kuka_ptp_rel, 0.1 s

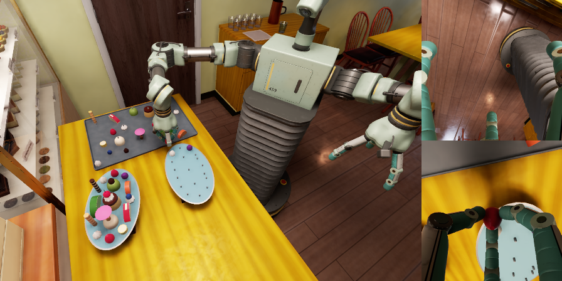R joints 91 57 -91 100 -125 109 80, 492 -336 105, 0 0 -100, -32 95 0, 22, tips 0 -18 146, 17 10 146, -16 10 146. L joints 129 59 -101 112 -109 130 -62, 392 311 311, 0 0 -100, 35 -94 0, 142, tips 0 82 147, 71 -41 147, -71 -41 147. Torso joints 335. Base. Camera 925 108 766, -59 -32 -74, -51 86 4

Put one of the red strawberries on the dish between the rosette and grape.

R: PTP_REL {A1 0.06, A2 -0.66, A3 0.02, A4 1.53, A5 0.00, A6 -0.06, A7 -0.72}
R: GRIP(6.8)
